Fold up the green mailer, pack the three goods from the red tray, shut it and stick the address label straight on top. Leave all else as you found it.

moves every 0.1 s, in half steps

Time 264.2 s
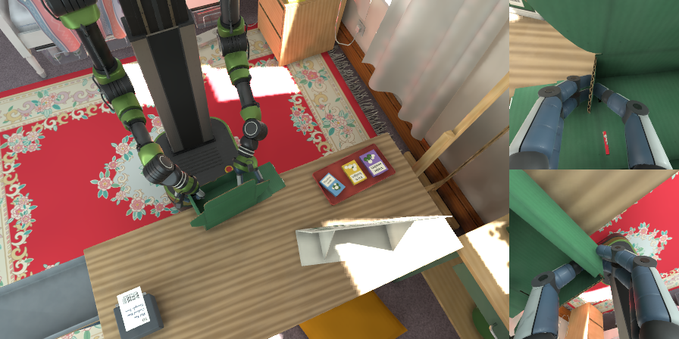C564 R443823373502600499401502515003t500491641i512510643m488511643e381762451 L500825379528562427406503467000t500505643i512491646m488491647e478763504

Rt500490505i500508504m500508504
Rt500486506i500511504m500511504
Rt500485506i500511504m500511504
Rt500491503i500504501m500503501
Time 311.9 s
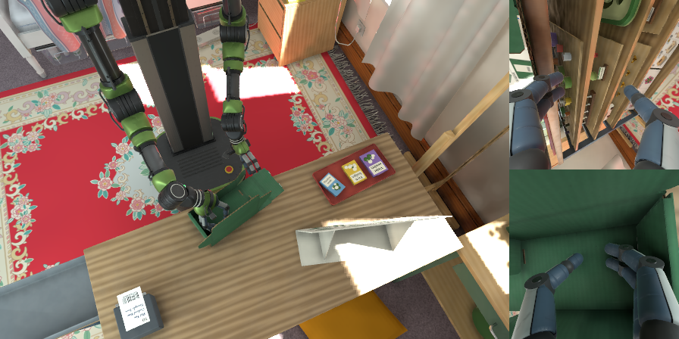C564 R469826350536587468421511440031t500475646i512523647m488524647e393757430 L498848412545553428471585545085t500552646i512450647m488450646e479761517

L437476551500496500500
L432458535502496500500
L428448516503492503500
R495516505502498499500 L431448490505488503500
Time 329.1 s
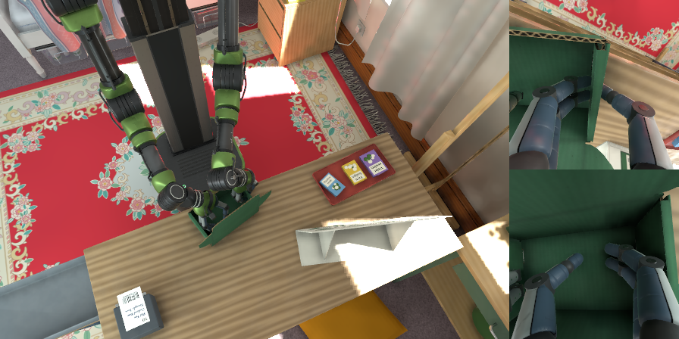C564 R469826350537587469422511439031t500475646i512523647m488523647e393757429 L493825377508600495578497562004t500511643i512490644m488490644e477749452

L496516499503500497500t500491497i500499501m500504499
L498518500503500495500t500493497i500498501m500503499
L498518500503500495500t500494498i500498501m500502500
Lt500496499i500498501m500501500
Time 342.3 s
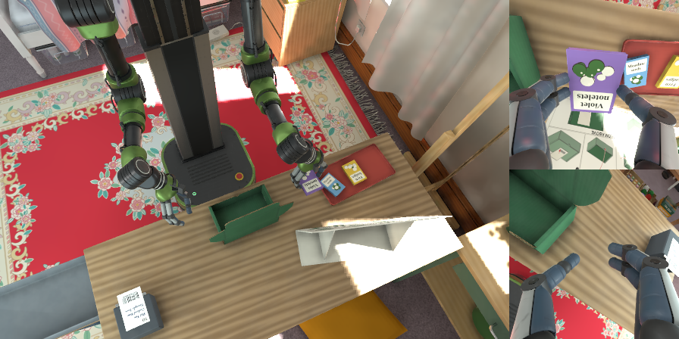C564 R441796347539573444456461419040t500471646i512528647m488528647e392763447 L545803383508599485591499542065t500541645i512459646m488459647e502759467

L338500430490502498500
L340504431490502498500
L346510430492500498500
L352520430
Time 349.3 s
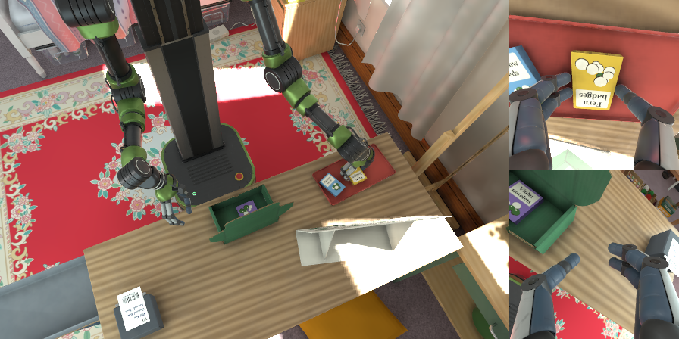C564 R441796347539573444456461419040t500471646i512528647m488528647e392763447 L598827402503600494589500546060t500538645i512461646m488462646e524752458

Lt500500501i500505500m500500501
Lt500501500i500505500
Lt500499500i500501500m500501500
Lt500493499i500503500m500505499
Lt500487497i500507499m500509498
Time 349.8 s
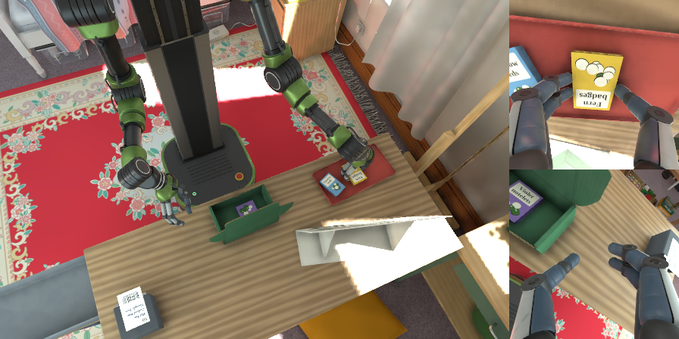C564 R442796347539573444456461419040t500471646i512528647m488528647e392763447 L598827402503600494589500546057t500537646i512463647m488463647e524752458

Lt500485497i500510499m500511499
L500494502
L500480502i500512498m500512498
L499452504
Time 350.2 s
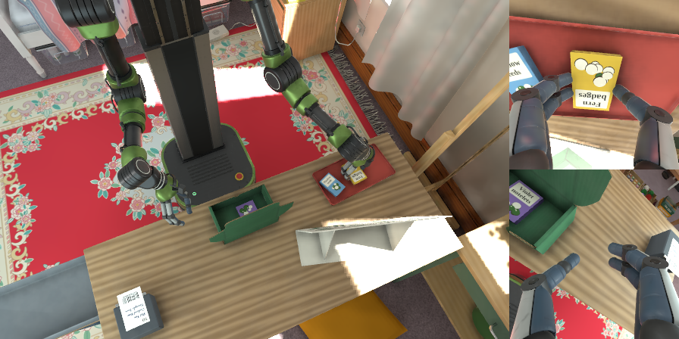C564 R442796347539573444456461419040t500471646i512528647m488528647e392763447 L599826402503600494589500546055t500535645i512463646m488463647e523753459

L497422505
L494420507
L494448507
L497478503
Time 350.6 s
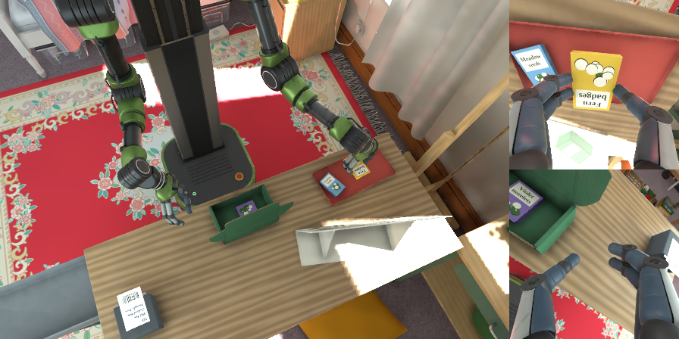C564 R441796347539573444456461419040t500471646i512528647m488528647e392763447 L598814403503600494589500546055t500535645i512464646m488464647e521754461

L500496502
hold
hold
L451476480
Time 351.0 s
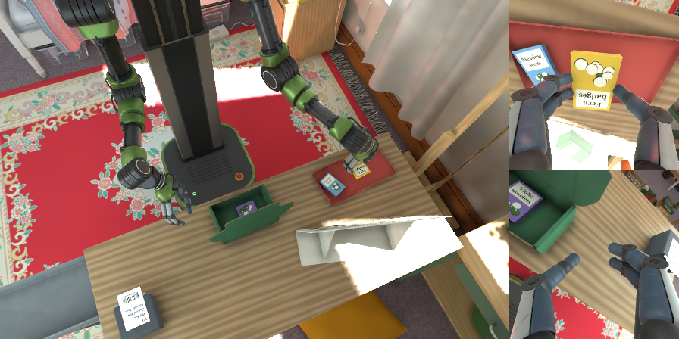C564 R442796347539573444456461419040t500471646i512528647m488528647e392763447 L598814403503600494589500546055t500535645i512464646m488464647e521754461

L403452460
L359446444497502497500
L344458440495504497500
L335474440493506496500
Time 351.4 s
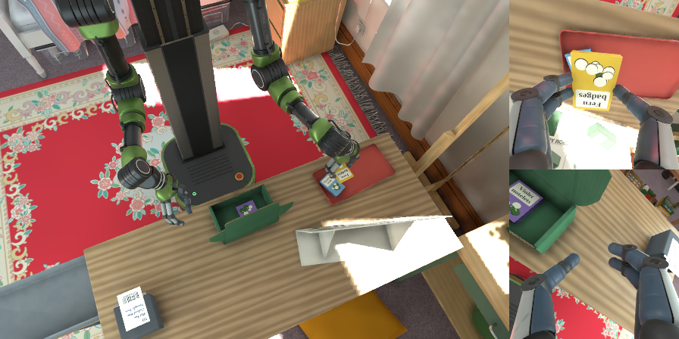C564 R441796347539573444456461419040t500471646i512528647m488528647e392763447 L576806394505600492589499545055t500535645i512464646m488464647e512757463

L333486440490506498500
L333492440490506498500
L333494440488506497500
L332494437488504497500
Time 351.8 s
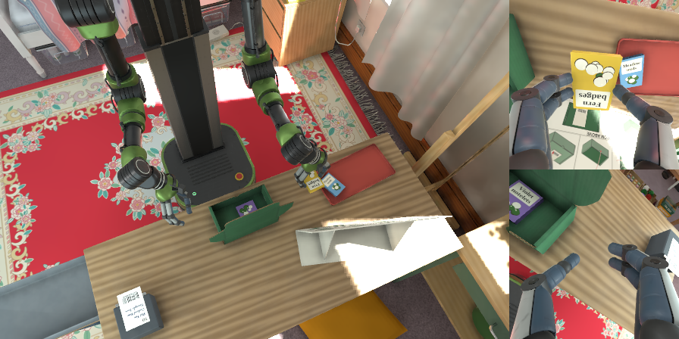C564 R442796347539573444456461419040t500471646i512528647m488528647e392763447 L548804383507599486591499542055t500535645i512464646m488464647e503759466

L333496433488504497500
L336502430490502498500
L340508429490502498500
L346518428
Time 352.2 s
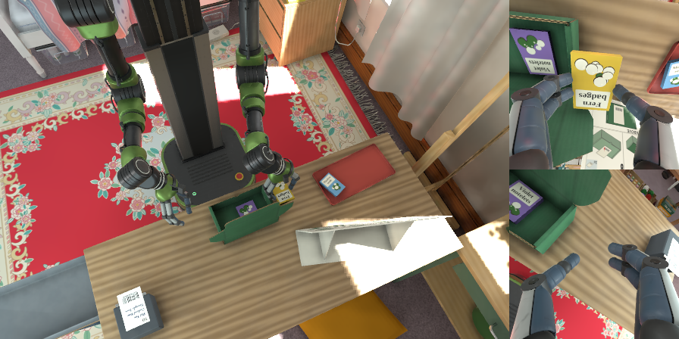C564 R441796347539573444456461419040t500471646i512528647m488528647e392763447 L521804371510598480591499541055t500535645i512464646m488464647e496759462

L356528431498500501500
L373542437505500503500
L392556445511500507500
L425574460518500510500
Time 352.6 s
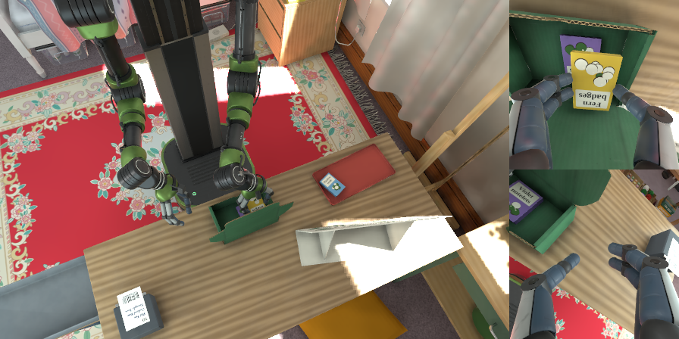C564 R441796347539573444456461419040t500471646i512528647m488528647e392763447 L500811361508598484591499541055t500535645i512464646m488464647e490754450

L459584476520500511500
L484578490518500510500
L497562497t500490499i500508499m500509499
L500538502t500497500i500503500m500503500
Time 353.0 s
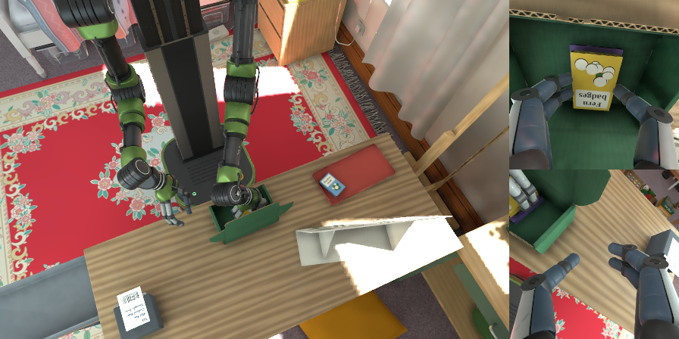C564 R441796346539573444456462419040t500471646i512528647m488528647e392763447 L497824358503600493591500541055t500536645i512464646m488464647e488747438

L501518502t500501500i500499500m500499500
Lt500502500i500498500m500498500
Lt500503500i500497500m500497500
Lt500503500i500496500m500496500
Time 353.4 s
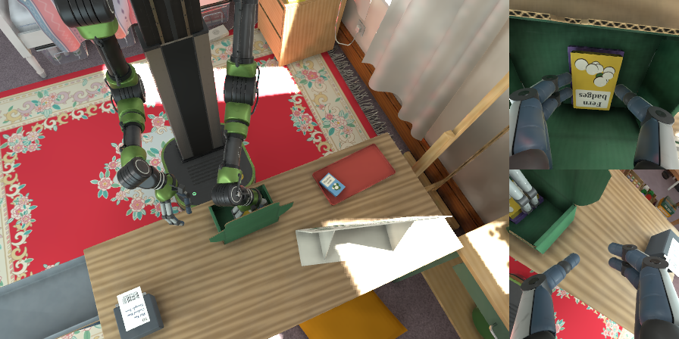C564 R441796347539573444456462419040t500471646i512528647m488528647e392763447 L497825359503600493591500541061t500539645i512461646m488461647e488747438

L500502500502500500500t500503500
Lt500503500i500498500m500498500
hold
L501502502
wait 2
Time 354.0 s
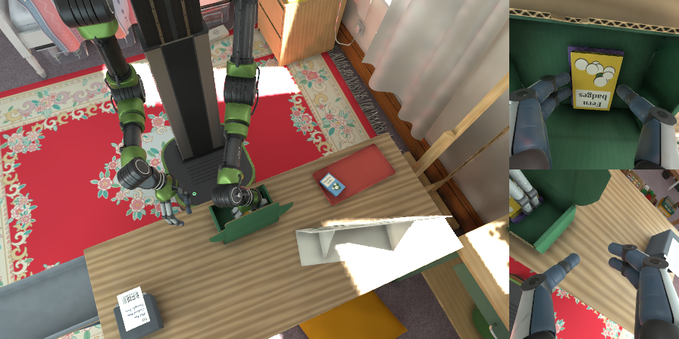C564 R441796347539573444456462419040t500471646i512528647m488528647e392763447 L497825359503600494591500541066t500542645i512459646m488459647e488746437

hold
L501466504491500496500
L505432512483500492500
L519412523478500491500
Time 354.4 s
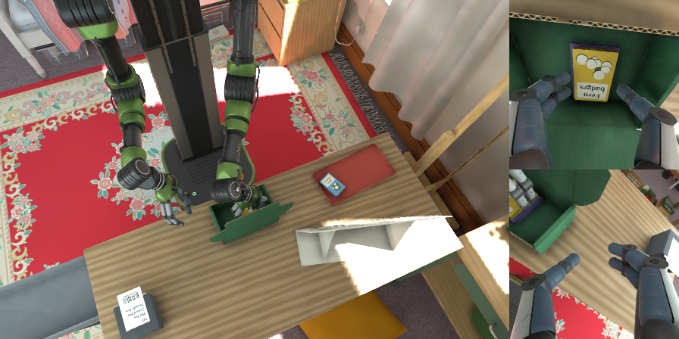C564 R441796346539573444456462419040t500471646i512528647m488528647e392763447 L497818359505599489591500541066t500542645i512459646m488459647e488749441

L541416536480500491500
L577434549485500494500
L607454559489500495500t500499500
L633472563495496497500t500496500i500503500m500503500
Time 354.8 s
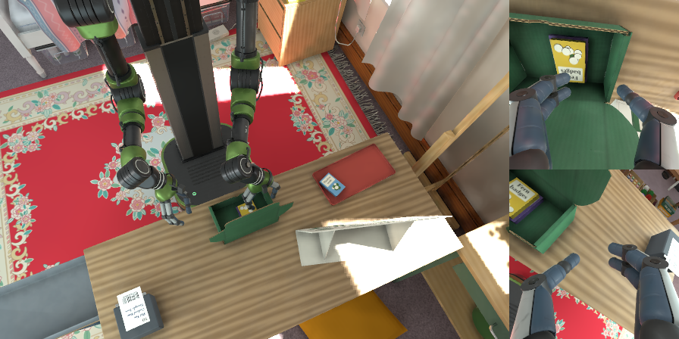C564 R441796347539573444456462419040t500471646i512528647m488528647e392763447 L510807367508598480591501541066t500541645i512459646m488459647e492756455

L648488562499490498500t500499500i500502500m500502500
L655500556504484501500t500495500i500504500m500504500
L657510548507478504500t500501500i500501500m500501500
L659516542509474506500
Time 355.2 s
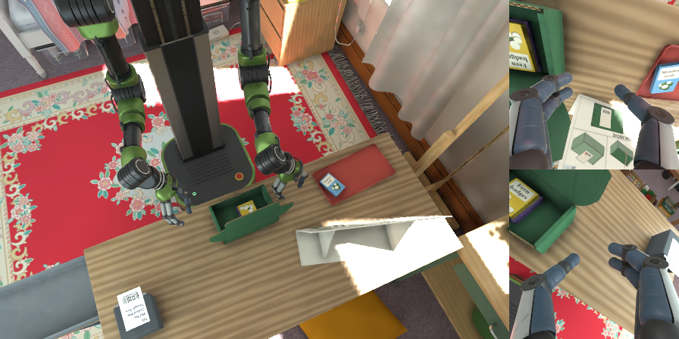C564 R441796347539573444456461419040t500471646i512528647m488528647e393763447 L536807376509598482587501549060t500539645i512462646m488462647e498758462

L660518538511472507500m500499500
L662520537511472507500
L661520539513472505500
L661520539511472505500
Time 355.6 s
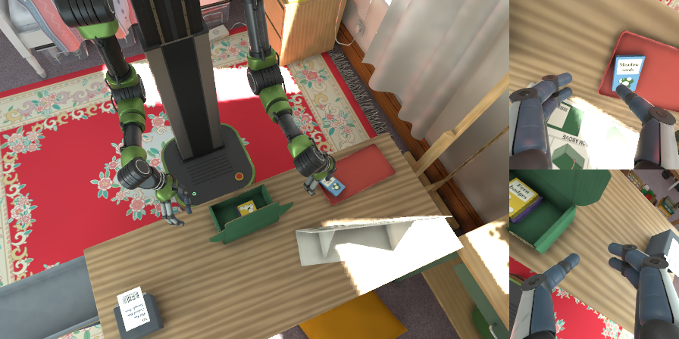C564 R441796347539573444456461419040t500471646i512528647m488528647e392763447 L563810382506599490578501563062t500540645i512461646m488461647e508755456

L652520536511474505500
L609514526507480504500
hold
L517502506
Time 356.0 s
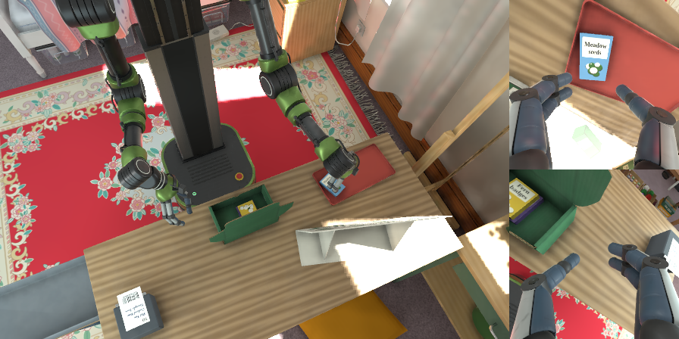C564 R442796347539573444456461419040t500471646i512528647m488528647e392763447 L580812386504600495571501571062t500540645i512461646m488461647e519750450

hold
hold
hold
hold
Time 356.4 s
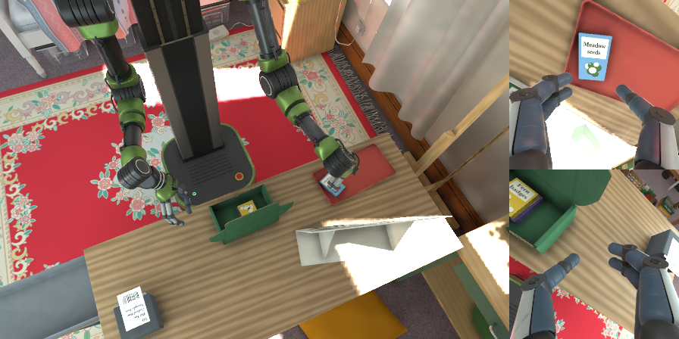C564 R441796347539573444456461419040t500471646i512528647m488528647e392763447 L580812387505600495570500571062t500540645i512461646m488461647e519750450

L498532500
L498558500
L498574501
L498568500
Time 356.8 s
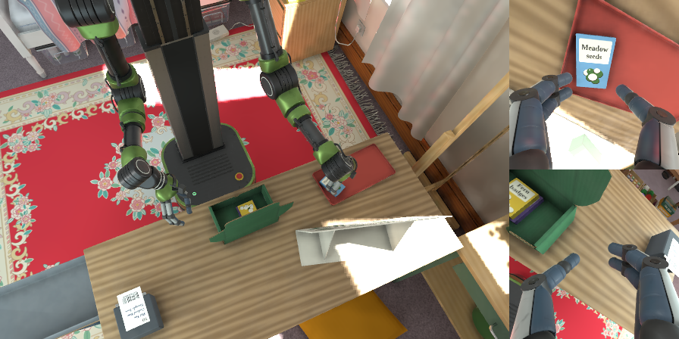C564 R442796347539573444456461419040t500471646i512528647m488528647e392763447 L580821387505600495570500571062t500540645i512461646m488461647e520749449

L498556501
L498544501
L500528502
L500514500
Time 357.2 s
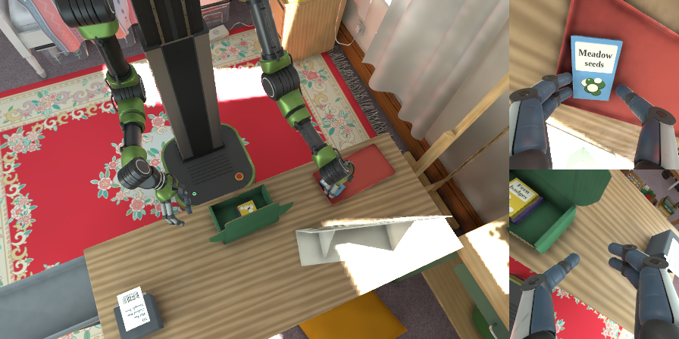C564 R442796347539573444456461419040t500471646i512528647m488528647e392763447 L580828387505600495570500571062t500540645i512461646m488461647e521748447

hold
Lt500496500i500504500m500504500
Lt500495500i500505500m500505500
Lt500495500m500505500
Lt500495500i500505500m500505500
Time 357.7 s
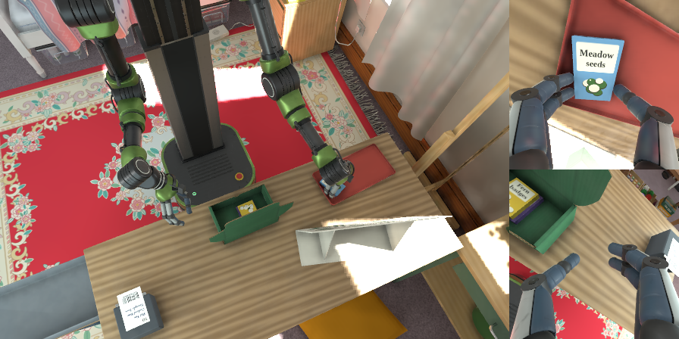C564 R441796347539573444456461419040t500471646i512528647m488528647e392763447 L580828386505600495570500571055t500536645i512464646m488465647e521748447

Lt500495500i500505500m500505500
Lt500501500m500501500
Lt500498499i500502500m500502499
Lt500492499i500505500m500506499
Lt500486497i500508499m500510498
Lt500486497i500510498m500511498
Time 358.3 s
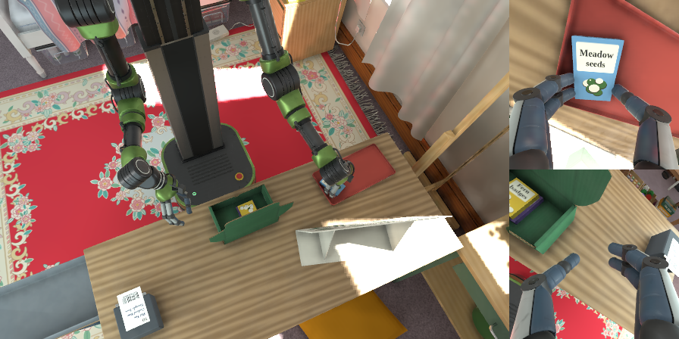C564 R441796347539573444456461419040t500471646i512528647m488528647e392763447 L580828386505600495570500571050t500533645i512466646m488466647e521748447

L500500502t500487497i500511498m500512498
L500488502
L500468502
L497436503
